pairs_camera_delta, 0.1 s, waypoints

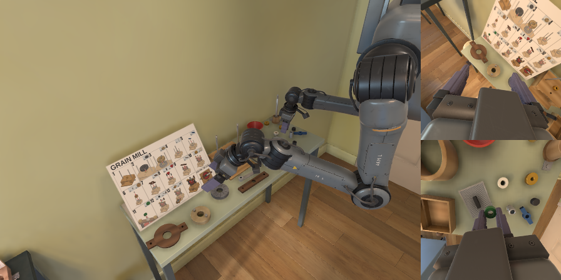R 400 -59 1406, -2 75 66, 52 -55 65, 25. L 0 123 884, -59 55 60, 23 -59 77, 94. Base. Camera 908, -9 -80 -59

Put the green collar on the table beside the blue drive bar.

R: position x=+48 y=+14 z=+3 rotation rx=-0.2 ry=+5.3 rz=+3.0 grip=-10 | L: position x=+0 y=-1 z=+0 rotation rx=-0.1 ry=-0.1 rz=+0.1 | base forward=+0 left=+0 turn_left=+0.0
